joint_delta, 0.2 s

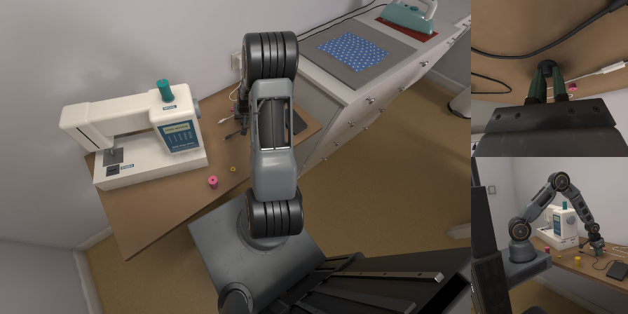R joints 26 40 110 2 12 -3, 501 -210 22, 28 -13 -95, 41 91 0, 15. Torso joints 454. Base. Camera -2 132 705, 44 -26 -86, -51 -86 0

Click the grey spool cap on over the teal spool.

R499487508498504503485 B500500500
